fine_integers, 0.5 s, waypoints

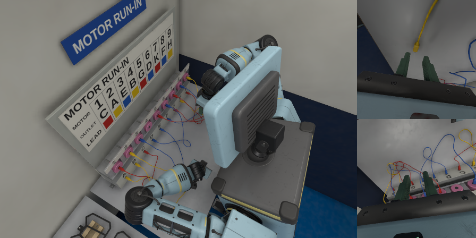R 366 -196 1142, 10 -2 -99, 15 99 0, 30. L 261 -41 852, -5 -50 -87, 99 -10 0, 30. Base. Camera 186 370 1910, 28 -49 -83, -87 -49 -1
36569,-19580,114218,2263,30330,-157,2993,26057,-4138,85245,20374,18342,-5456,2993,0,0,0

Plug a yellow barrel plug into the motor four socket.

36577,-19542,114289,2129,30334,-141,2993,25635,-4447,84007,20309,18377,-5462,2993,-17,2,-7
